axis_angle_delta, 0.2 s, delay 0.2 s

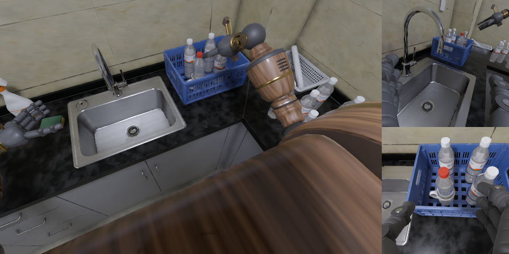R 703 -413 1124, 75 7 -66, 10 -99 1, 91, tips 0 -55 145, 23 53 147, 0 53 147, -23 54 146. L 682 274 1067, 40 -91 -7, -91 -41 11, 126, tips 0 76 145, 23 -74 147, 0 -74 147, -23 -74 147. Camera 113 -29 1594, 50 -23 -83, -41 -91 0

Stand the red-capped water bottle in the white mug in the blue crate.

done
